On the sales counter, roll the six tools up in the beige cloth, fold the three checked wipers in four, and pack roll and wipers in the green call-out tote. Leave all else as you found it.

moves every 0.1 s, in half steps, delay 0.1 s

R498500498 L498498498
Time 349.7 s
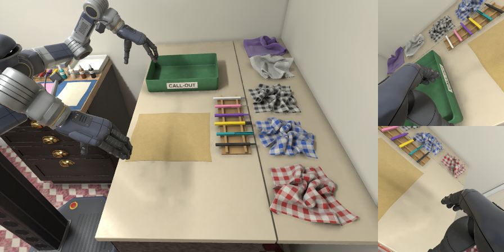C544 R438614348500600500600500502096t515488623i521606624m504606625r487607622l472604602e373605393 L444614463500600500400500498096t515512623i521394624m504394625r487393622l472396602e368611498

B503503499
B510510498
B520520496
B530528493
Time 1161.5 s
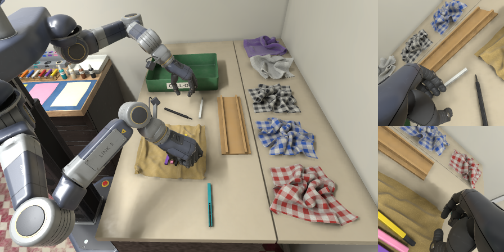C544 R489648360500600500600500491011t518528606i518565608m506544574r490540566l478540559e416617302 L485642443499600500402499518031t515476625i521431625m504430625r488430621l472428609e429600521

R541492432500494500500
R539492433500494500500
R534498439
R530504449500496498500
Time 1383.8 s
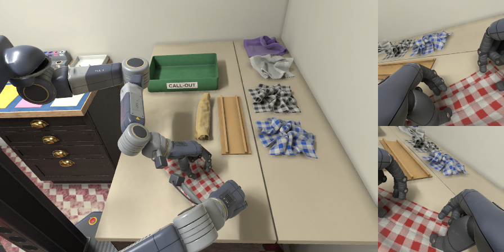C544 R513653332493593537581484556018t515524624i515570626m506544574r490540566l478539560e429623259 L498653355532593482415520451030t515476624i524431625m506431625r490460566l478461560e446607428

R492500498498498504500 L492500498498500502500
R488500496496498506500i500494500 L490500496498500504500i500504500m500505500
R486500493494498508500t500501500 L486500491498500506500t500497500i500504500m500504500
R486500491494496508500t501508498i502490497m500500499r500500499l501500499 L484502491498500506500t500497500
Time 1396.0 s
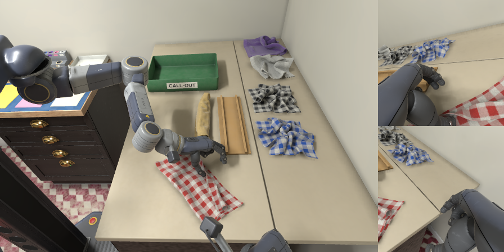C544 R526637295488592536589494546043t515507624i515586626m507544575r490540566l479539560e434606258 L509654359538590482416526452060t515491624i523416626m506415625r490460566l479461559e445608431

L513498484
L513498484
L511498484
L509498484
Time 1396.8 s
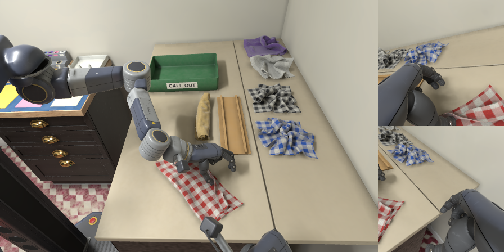C544 R526637295488592536588494546043t515507624i515586626m507544575r490540566l479539560e434606258 L515654352538590482416526452060t515491624i523416626m506415625r490460566l479461559e447608423

L509498482
L509500484e505496480
L506500488e505494482
L504498492
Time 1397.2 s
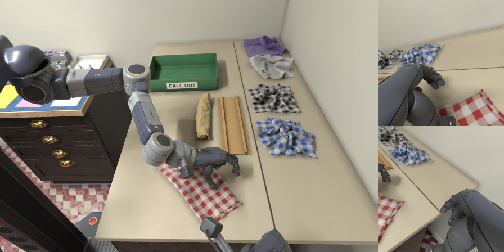C544 R526637295488592536589494546043t515507624i515586626m507544575r490540566l479539560e434606258 L517654348538590482416526452060t515491624i523416626m506415625r490460566l479461559e448607418

hold
hold
L498498502
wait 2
Rt500498501i501504500m499499504
Rt500493501i504510500m499505522
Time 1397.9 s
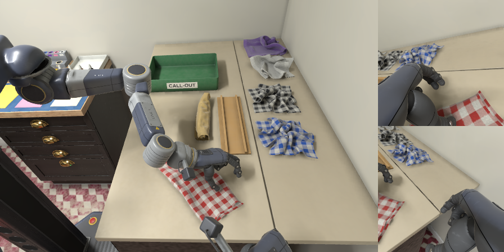C544 R526637295488592536588494546043t515507624i515586626m507544575r490540566l479539560e434606258 L518654347539590482416526452060t515491624i523416626m506415625r490460566l479461559e448607417

Rt500486500i505513500m498528544
Rt500484499i506512500m498554545
Rt500488498i506511498m498553528
Rm503538508
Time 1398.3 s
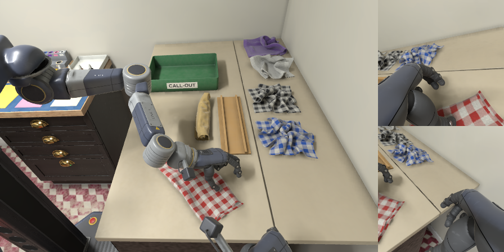C544 R526637295488592536588494546074t515494625i520599626m503567617r490540566l479539560e434606258 L518654347539590482416526452060t515491624i523416626m506415625r490460566l479461559e448607417

Rm503517500
hold
Rt500504501i500498500m501495500 Lt500496500i500503500m500504500
R494496502t500511501i500491500m500488500 L498494502t500488500i500511500m500512500
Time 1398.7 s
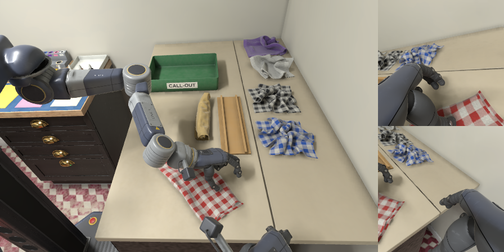C544 R526637295488592536588494546096t515488623i523602626m506605625r490540566l479539560e434606258 L518654347539590482416526452060t515491624i523416626m506415625r490460566l479461559e448607417

R488496502500502500500t500513501 L496490502498502500500m500512500
R480496503500504500500t500513501m500489500 L494486502498504502500t500499500i500500499m500501500
R474494505498508498500t500511500i500494499m500488500 L494482502500506502500t500490498i500505499m500505499r500499499l500500499
R465492513498510498500t500512500i500490500m500488500 L494476504498508504500t500499500i500504500m500503500r500499500l500501500
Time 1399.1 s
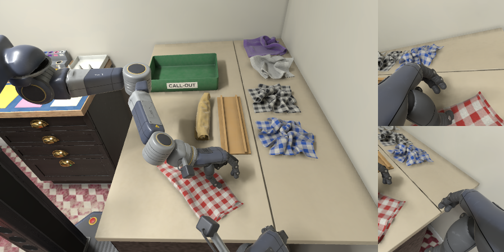C544 R524637295488592537589494545077t515501625i523592626m506593625r490540566l479539560e432608255 L517652347538590480415525453041t515481625i523425626m506426625r490460566l479461559e448607419

R459492522500512500500t500510500i500490500m500488500e467510465 L494472506498508504500t500497500i500505500
R455494534500516500500t500510500i500489500m500488500e467504465 L492470506498510504500t500496500i500502500m500502500
R452496542498518500500t500510500i500489500m500493500e469506471 L490472508498512504500t501480495i499508498m500509497r500500498l501499498
R450496546498518502500t500509500i500490500m500494500e477504479 L487476514500516504500t500496500i500503500m500502500r500501500l501499500
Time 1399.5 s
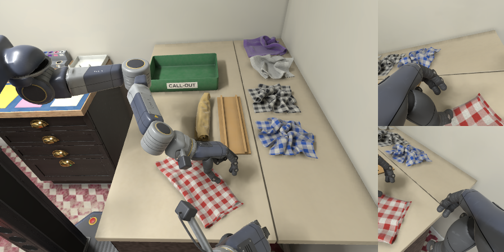C544 R516636299493593537593493536051t515514625i523581626m506578626r490540566l479539560e424610247 L516647347534591477412522459035t515478624i523428625m506429625r490459566l478461559e448604422

R450498550500520502500t500503500e479498481 L485482519500520506500t500505501i500499501m500498501
R452498550500520500500t500503500e483492483 L481486523502522506500i501495501r500500501
R452496550500520500500t500505499i500496499m500496499r500500499l500500499 L479488525502526504500
R452496550498520502500t500501500i501500500m500499500r500501500l500499500 L479488527502528502500
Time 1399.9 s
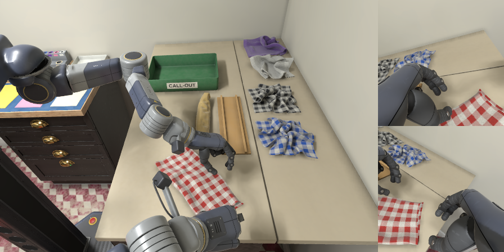C544 R505635310498593536598494521036t515521625i523572626m506572626r490540566l479539560e418610242 L513643351526593473406519472031t515475624i523430626m506430625r490460566l479461559e445602431

R452496550498520502500 L479490529502528504500e476488551
R452498550500520500500i500502500 L479492529502528504500
R452498550500520500500m500501500 L479492529504528504500
R452498548498520502500r500499500 L479490529504528504500
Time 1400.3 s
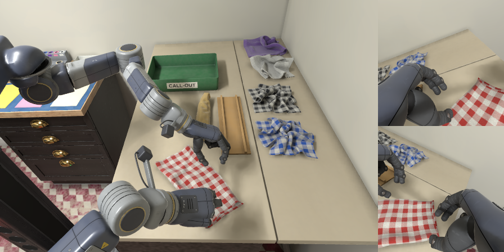C544 R495635320504593535600494506034t515522625i524571626m506571625r490541566l478539560e418607241 L508641357518594470402517493034t515478624i524428625m506429625r490460566l479460559e440600443

R454498548498520502500e527480521 L479492527502528504500
R456500548498518500500e531482527 L479492527502530504500
R460504548498518502500e537488533 L479492529502530504500
R466508549500518502500e540494542 L479492527502528504500
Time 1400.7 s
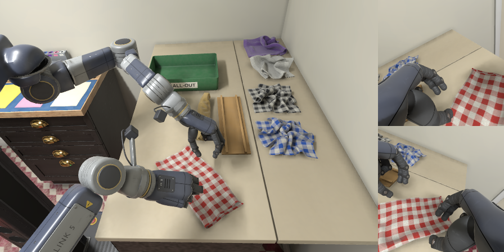C544 R485635331509594533599494491035t515522625i523572625m506571625r490540566l478538560e423603245 L503639363508595469402513516034t515478624i524428625m506429625r490460566l479460559e433599451

R470510547500516500500e540490548 L479494527504528504500
R472512545498516500500 L479496527504528504500
R472512545498516502500 L477500525502528504500
R472512545498514502500 L477504523502530502500
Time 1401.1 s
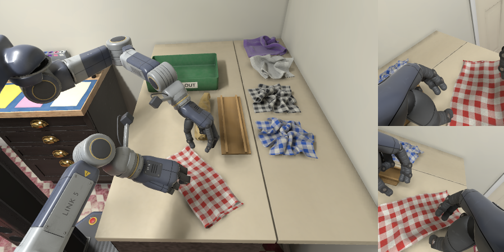C544 R479637341513594531597494478035t515522625i523572625m506571625r490540566l478538560e432602255 L499638369499596471408510537034t515478624i524428625m506429625r490460566l479460559e428599457

R474514545498514500500 L477506525502530500500
R474514545498516500500 L477512523502530500500
R474512545498516502500e531498569 L477514523502530500500e488520508
R474512545498514502500e525500569 L477514523504528502500
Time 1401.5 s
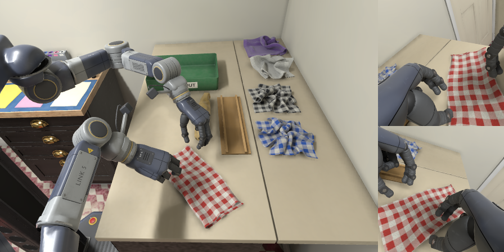C544 R473640352516595528594495466035t515522625i523572625m506571625r490540566l478538560e440602268 L494640374491596473418509557034t515478624i524428625m506429625r490460566l479460559e424605460

R472512545498514500500e521504573 L477514525504528502500
R472514545498516500500e519504573 L477516523502528500500
R474514543498514500500e513506573 L479514521502528500500
R478510539498512500500e510504560 L481510517502524500500
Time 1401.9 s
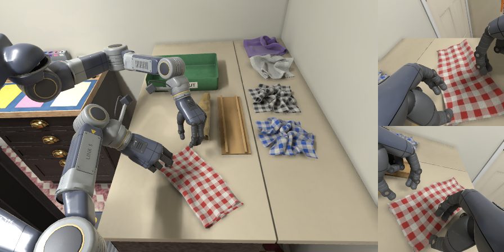C544 R468644362518595525589495455035t515522625i523572625m506571625r490540566l478538560e445603284 L489643380485596477433507573034t515478624i524428625m506429625r490460566l479460559e422609462

R481510531498510502500e506492554 L483508513502520500500
R483506521500508502500e505482534 L488506510502514500500
R489500514500506500500e503484520 L492502504502508500500
Re499494514
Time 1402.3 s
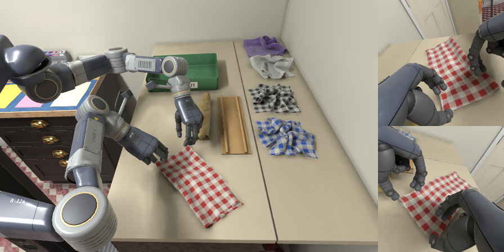C544 R464646370519596522585495448035t515522625i523572625m506571625r490540566l478538560e446600297 L485646384482596481445506583034t515478624i524428625m506429625r490460566l479460559e421612462

R498500500
L498500498500500500500
hold
hold
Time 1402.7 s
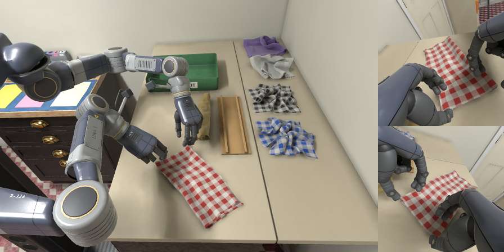C544 R464646370520596522585495447035t515522625i523572625m506571625r490540566l478538560e446600298 L485646384481597482446506584034t515478624i524428625m506429625r490460566l479460559e421611462

hold
R498498496
L498498496
R498498496
hold
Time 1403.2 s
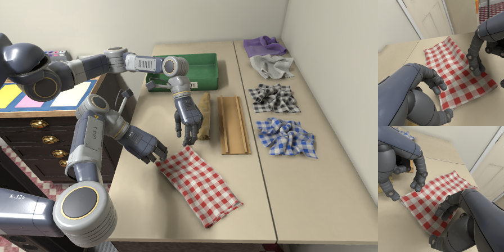C544 R464646370519596522585495447035t515522625i523572625m506571625r490540566l478538560e446600298 L485646384481596482446506584034t515478624i524428625m506429625r490460566l479460559e421611461

R498498498
hold
R498500498t500504499m500499500 Lt500496500i500501500m500502500
R498502498t501510498i500497499m500496499r500501499l501501499 L496502498t501487497i499506499m500506498r500500498l500500499
R498508498t500504499i500499500m500499499r500501500l501501500 L496506496t500495499i500502500m500503499r500501500l500501500
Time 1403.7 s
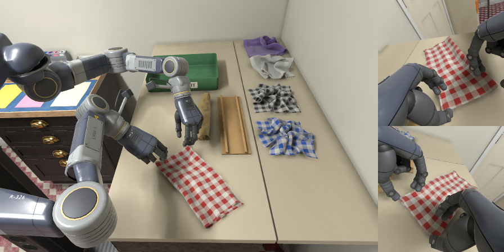C544 R464646370519596522585495447033t515524624i523572625m506571625r490540566l478538560e446600297 L485646384481596482446506584032t515476624i524429625m506430625r490460566l479460559e421611461

R498512498t501508499i500496500m500496499r500500498l500501498 L498512496t501487497i499507499m500507498r500500498l500500498
R500516498502502500500t499496501i500499501m500501501r500500501l500500501 L498516496t499505501i500500501m500499501r500500501l500500501
R502518498 L496520496502500502500m500498501
R500520498t499494501l500500501 L496520496
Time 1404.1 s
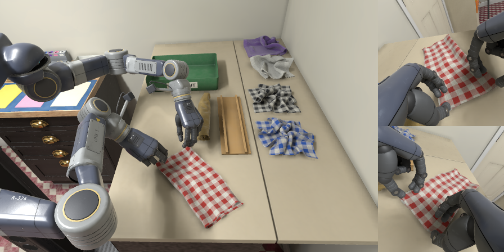C544 R464649370519596522585495447025t515529624i523569625m506568625r490540565l479539559e446602297 L485649384481596482446505584019t516468623i523434625m506434624r490460565l479461559e421612461

R500520498 L496520496t500504501
R500518498 L496518496
R498516498502502500500 L498514496
R498512498 L498512496
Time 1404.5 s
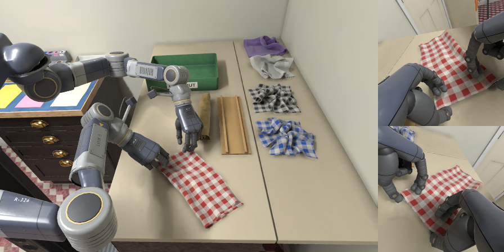C544 R465654370520595522584495447030t515524624i523569626m506570626r490541566l479539560e446605297 L485654383480596482446504584028t515475624i523432626m506432625r490460566l479461560e421615461

R500510498500500500500 L498510498
R500508498e500498500 L498508498
R498506498e500498500 L498506498
R498504498 L498504498
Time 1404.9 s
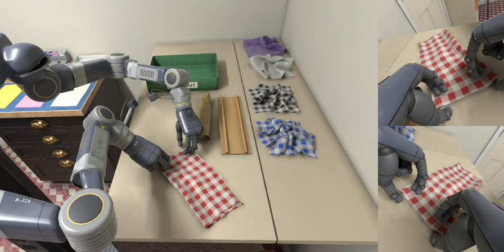C544 R465656370519595523584496446030t515524624i523569626m506570626r490541566l479539560e446606297 L485656383480596482446504584028t515475624i523432626m506432625r490460566l479461560e420616460

L498504498
R498500498
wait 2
R498502498
L496502498
R498502500 L496504498
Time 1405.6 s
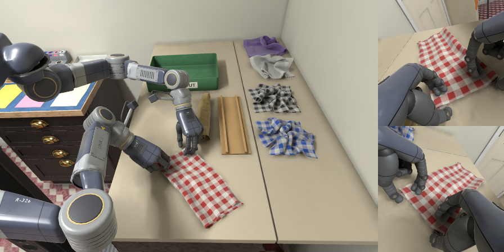C544 R465657370520595523584495446030t515524624i523569626m506569625r490541566l479539560e446606297 L485657383480596482446504584028t515475624i523432626m506432625r490460566l479461560e420617460

R498504500
L498504498m500499501
hold
L496504498m500499502
hold
Lm500498502
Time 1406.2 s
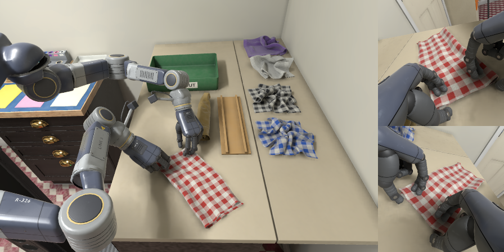C544 R465657370520595522584495446030t515524624i523569626m506569625r490541566l479539560e445606297 L485657383481597482446505584027t515475624i523432626m506433625r490460566l479461560e420617460

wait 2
Rt500503500i500496500m500498500 Lt500497500i500504499m500501501
Rt500506500i500494500m500496500 Lt500495500i500506500m500504501
Ri500494500 Lt500495500m500504500
Rt500505500i500494500m500496501 Lt500495500i500505500m500505500
Rt500504500i500494500m500496501 Lt500496500i500506500m500505500
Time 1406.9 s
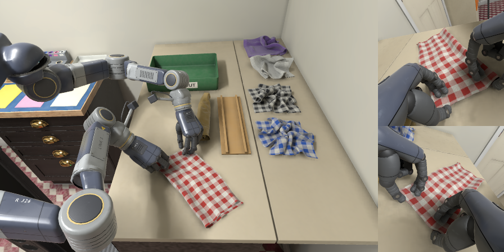C544 R465657370520595522584495446020t515530624i523563626m506566625r490541566l479539560e445606297 L485657382481596482446505584018t515470624i523438626m506436625r490460566l479461560e420617460

Rt500504500i500494500m500496501 Lt500496500i500506500
R496504500t500504500i500494499m500496500 L498506500t500496500i500506500m500504501
R498506500t500504500i500493499m500495500 Lt500496500i500506500m500503501
Rt500505500i500494500 Lt500495500i500506500m500503501
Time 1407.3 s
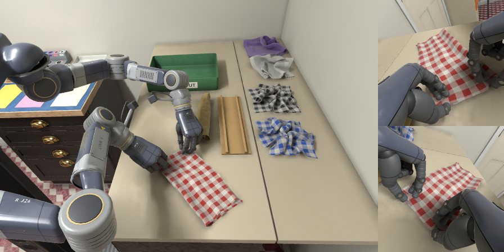C544 R465657370520595522584495446010t515534624i524556625m507561625r490541566l479539560e445606297 L485657382481596482446505584008t515466624i524444626m507442624r490460566l479461560e420617460

Rt500505500m500496501 Lt500495500i500507499m500504501
Rt500506500i500495500m500501501 Lt499495500i500507498m500504501
Rt500507500i500495499 Lt499495500m500504501
Rt499508499 Lt500494500m500499501
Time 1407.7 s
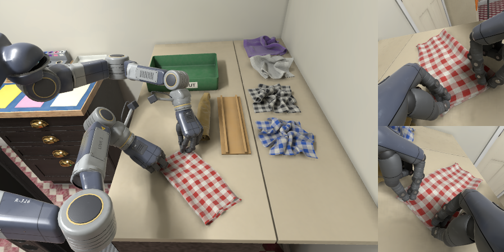C544 R465657370520595523584495446002t516537626i524549625m507559625r490541566l479539560e445606297 L485657382481596482446505584000t515462625i524452625m507446625r490460566l479461560e420617460

R496504500t499509499i500497499 Lt500492499
Ri499499500 Lt500492499
R498506500t500516494i498494498m499494498r500500499l500500499 Lt500493497i499502499m499503499
Rt502530485i495487494m499486494r500500497l500500497 Lt502478491i496509497m499510496r500500498l500500498
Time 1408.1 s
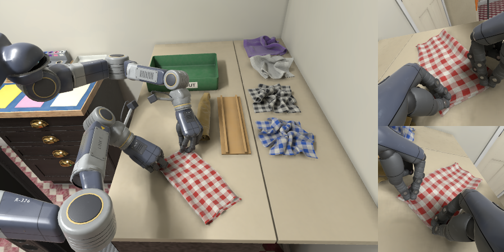C544 R465657370520595523584495446000t516541626i524548625m507561625r490541566l478539560e445606297 L485657382481596482446505584000t516459626i525451625m507445625r490460566l479461560e420617460

Rt505543476i493481490m498479490l501500497 Lt504466481i494516493m498516492r500500497
Rt506540478r500500497 Lt505462477i494517491m498518490l501500497
R498504498r500500497l501501498 Lt505464478i495517491r500500497
R498504498l501500498 Lr500500497l501499498
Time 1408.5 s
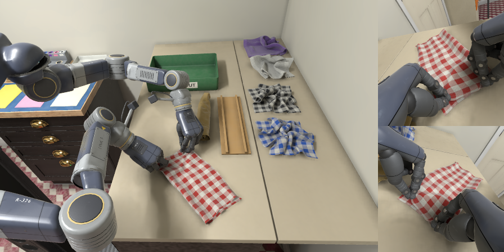C544 R465657370520595523584495446000t515546624i524546624m510556624r490540563l479540556e445607297 L485657382481596482446505584000t515455624i523453625m508447624r490460563l479461557e420617460

R498506498m495484492r500500497l500500498 Lm497517491l501499498
Rr500500497l500500498 Li495517491r500500497l500500498
Rl500500498 Ll500500498
Rr499501497l500501498 L500508500r500499497l500500498
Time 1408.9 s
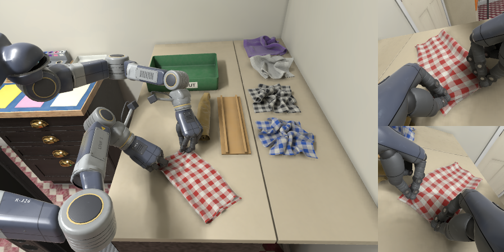C544 R465657370520595523584495446000t515546624i524546624m510557624r491540560l479540554e445607297 L484657382481596482446505584000t514454623i523453625m506447624r490460560l479460555e420617460

Rl500501498 Ll500499498
Lr500499498l500499498
R498508498r500501498l500501499 Lr500499498l500499498
Rl500501499 L500506502
Rr500501499 Lr500499499l500499499
Rr500502499 Lr499498499
hold
L500508502
hold
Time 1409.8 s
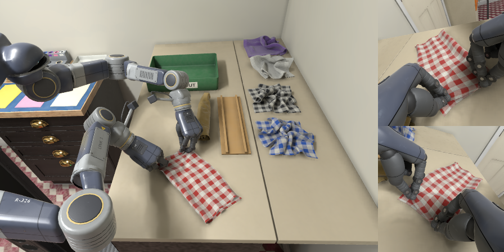C544 R465657370520595523584495446000t515546624i524546624m509557624r490543556l478542551e445607297 L484657382481596482446505584000t514454623i523453624m506447624r490457556l478458551e420617460

hold
L500500500t506468481i495515492m499516492
L500498500t504483491i498504497m500507496r500501502l501502502
L500496500t501507499i501490500m500494500r500502506l501503504
L500492500t500519502i501483501m500487502r500502509l501502507
L498492498t500520501i501484501m500486502l500501506
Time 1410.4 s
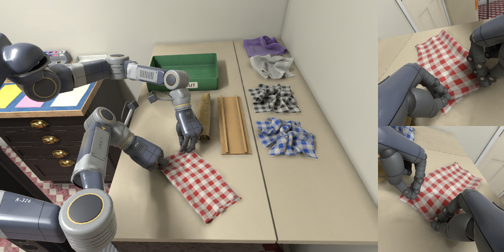C544 R465658370520595523584495446000t514546624i524546624m509557624r490543556l478542551e445607297 L485657383480596482446504584000t515456622i523448624m506444623r490459559l479460554e420617460

Li500488501r500501505
Lt500505500m500497500r500500502l500500502
hold
Lm500501500
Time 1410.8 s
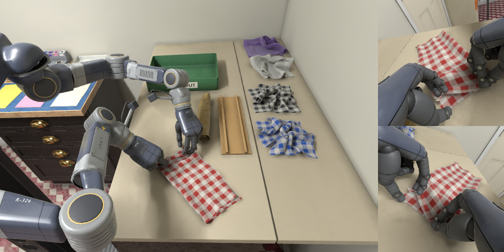C544 R465657370520595523584495446000t514546624i524546624m509557624r490543556l478542551e445607297 L485656383480596482446504584026t515474624i524434625m506432625r490459566l478461559e420617460

Lt500499500m500501500
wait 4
L500502498
hold
Li500501500
hold
hold
L498498498i500499500
L500496498
